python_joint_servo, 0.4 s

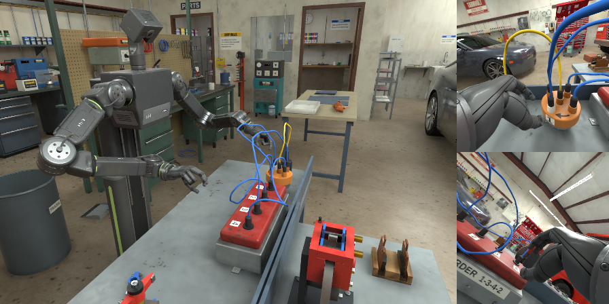R joints 8 67 -55 129 -51 -61 105, 459 -251 198, 74 -2 -68, 68 -2 74, 37, tips 13 15 104, 20 64 105, 5 64 105, -8 34 56, -18 32 50. L joints 10 41 -18 113 21 -54 69, 551 229 186, 35 -46 -81, -89 -43 -14, 21, tips 13 -16 104, 13 -63 105, 6 -36 62, -8 -34 55, -18 -33 50. Torso joints 824. Base. Camera 892 -1021 647, -37 86 -35, 92 38 -2
right.servo_j([0.138, 1.175, -0.955, 2.259, -0.887, -1.060, 1.831])
right.gripper.move(0.037)
right.move_thumb(0.013, 0.015, 0.104)
right.move_index(0.020, 0.064, 0.105)
right.move_middle(0.005, 0.064, 0.105)
right.move_ring(-0.008, 0.034, 0.056)
right.move_little(-0.018, 0.032, 0.050)
left.servo_j([0.173, 0.708, -0.319, 1.978, 0.366, -0.935, 1.209])
left.gripper.move(0.021)
left.move_thumb(0.013, -0.016, 0.104)
left.move_index(0.013, -0.063, 0.105)
left.move_middle(0.006, -0.036, 0.062)
left.move_ring(-0.008, -0.034, 0.055)
left.move_little(-0.018, -0.033, 0.050)
torso.move(0.824)
base.move(0.000, 0.000, 0.000)

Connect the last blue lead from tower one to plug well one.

right.servo_j([0.094, 1.244, -0.938, 2.274, -0.914, -1.085, 1.901])
right.move_thumb(0.013, 0.014, 0.104)
right.move_little(-0.018, 0.033, 0.049)
left.servo_j([-0.183, 0.774, -0.193, 2.282, -0.071, -0.879, 1.252])
left.move_thumb(0.012, -0.016, 0.104)
left.move_index(0.012, -0.063, 0.105)
left.move_middle(0.006, -0.036, 0.063)
left.move_ring(-0.008, -0.034, 0.056)
